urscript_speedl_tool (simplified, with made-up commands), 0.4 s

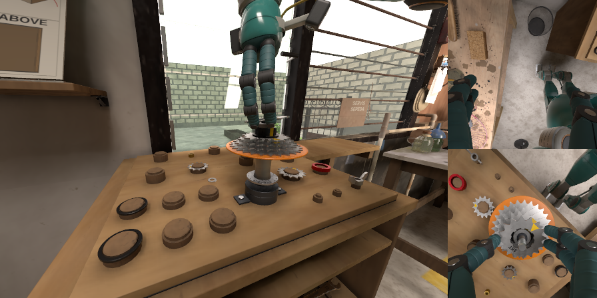R 68 16 255, 12 99 -7, -40 -2 -92, 62, tips 0 -40 145, 12 39 146, -12 39 146. L -419 -182 -101, 0 100 0, 87 0 50, 126, tips 0 75 145, 12 -74 147, -12 -74 147. Base. Head -30 16. Camera 179, 0 27 96, 100 0 0

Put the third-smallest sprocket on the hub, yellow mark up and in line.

right: speedl(in_tool([-0.005, -0.001, 0.019, 0.00, 0.00, 0.00]), a=5)
right: rq_move(160)
right: set_thumb([0.000, 0.000, 0.000])
right: set_index([0.000, 0.000, 0.000])
right: set_middle([0.000, 0.000, 0.000])
left: speedl(in_tool([0.000, 0.000, 0.000, 0.00, 0.00, 0.00]), a=5)
left: rq_move(0)
left: set_thumb([0.000, 0.000, 0.000])
left: set_index([0.000, 0.000, 0.000])
left: set_middle([0.000, 0.000, 0.000])
set_base([0.000, 0.000, 0.000])
set_head([0.00, 0.00])
